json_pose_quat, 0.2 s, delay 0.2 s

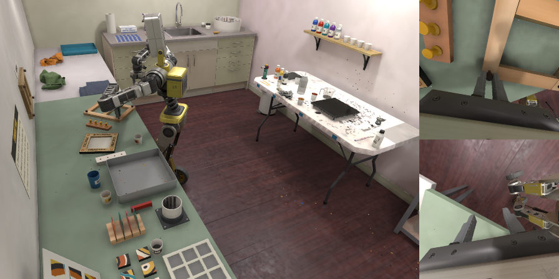R 309 -200 111, 0 1 -100, -99 12 0, 60. L 312 185 50, -5 1 -100, -12 -99 0, 14. Base. Camera -581 1846 1097, 11 -82 -56, -98 -18 6
{"right": {"position": [0.309, -0.200, 0.111], "rotation": [0.003, -0.662, 0.749, 0.002], "gripper": 0.060}, "left": {"position": [0.312, 0.185, 0.050], "rotation": [0.001, -0.998, 0.059, 0.023], "gripper": 0.014}, "base": [0.000, 0.000, 0.000]}

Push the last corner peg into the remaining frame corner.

{"right": {"position": [0.310, -0.200, 0.111]}, "left": {"position": [0.312, 0.186, 0.054], "rotation": [0.002, -0.998, 0.059, 0.019], "gripper": 0.029}}
